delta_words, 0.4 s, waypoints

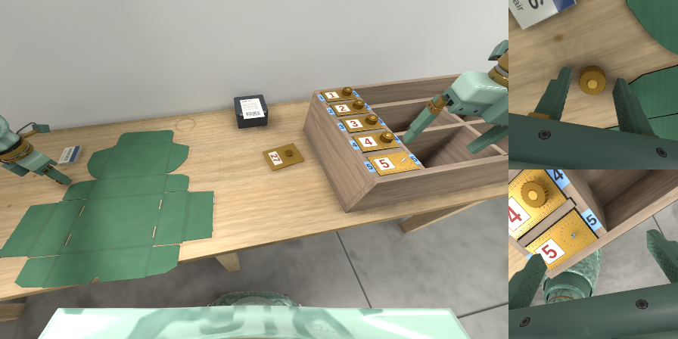R 373 261 255, -1 100 0, 98 1 -21, 110. L -617 485 312, 0 100 0, 93 0 -37, 46. Base. Head 0 54. Camera 498, 0 81 58, 100 0 0

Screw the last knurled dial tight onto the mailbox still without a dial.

R up 1 L down 3 tipaway 0 close 40 B500500500 E498500
